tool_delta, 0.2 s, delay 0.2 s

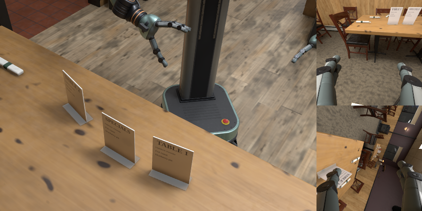R 77 749 1076, 76 30 -58, 44 -89 11, 126, tips 0 -75 146, 12 74 147, -12 74 147. L 680 967 1279, -40 47 -79, -88 5 47, 126, tips 0 75 145, 12 -74 147, -12 -74 147. Camera 1858, 2 69 72, 100 -3 0

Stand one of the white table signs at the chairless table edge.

R374509478477448530500i500500500m500500500 L500500500500500500500
